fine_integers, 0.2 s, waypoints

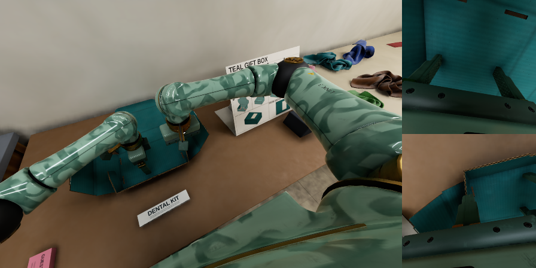R 431 -91 102, 1 -1 -100, -1 100 -1, 0. L 494 62 15, 0 -1 -100, 100 1 0, 100. Base. Head -25 52. Camera 156 -31 527, 56 -26 -79, -42 -91 0
43149,-9099,10163,-217,31356,-86,0,49404,6244,1479,22017,22342,-68,9962,0,0,0,-4355,9081

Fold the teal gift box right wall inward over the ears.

45356,-9079,9252,-203,31315,-76,0,49429,6236,247,21997,22358,-122,9989,-8,-6,-3,-4333,9077
